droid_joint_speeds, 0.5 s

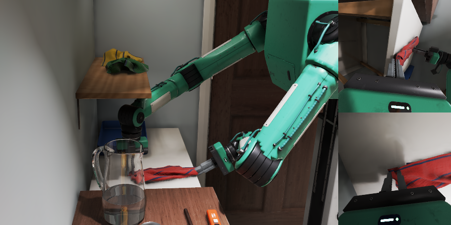R joints 55 14 -77 66 57 -79 -46, 637 -52 17, 0 0 -100, -99 -13 0, 15. L joints 36 10 -110 100 -26 -98 18, 392 -49 10, 87 0 -50, 50 0 87, 3. Torso joints 727. Base. Camera 639 1175 618, -10 -95 -30, -99 10 2

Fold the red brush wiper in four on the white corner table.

[-0.01, -0.01, 0.00, -0.03, 0.00, 0.02, -0.01, 0.80, 0.00, 0.00, 0.00, 0.00, 0.00, 0.00, 0.00, 0.96, 0.000, 0.000, 0.000, 0.000]
